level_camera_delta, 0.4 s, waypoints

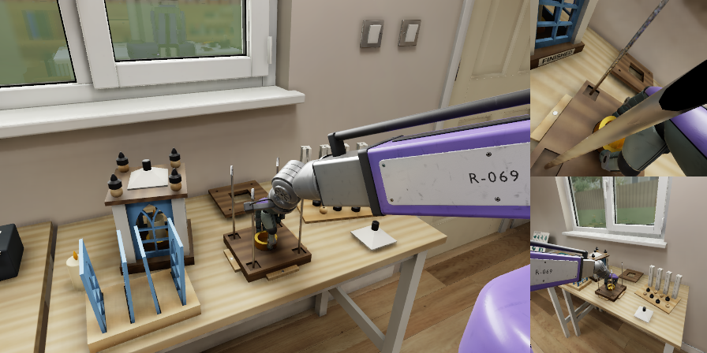R 7 503 686, -1 100 -1, -31 0 95, 48, tips 16 14 122, 24 77 123, 6 77 123, -8 29 64, -17 31 56. Base. Camera 550, 0 44 90, 100 -1 0

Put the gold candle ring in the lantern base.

R500506499500500500474t501514497i499494500m500493499r500500499l500500501 B500500500
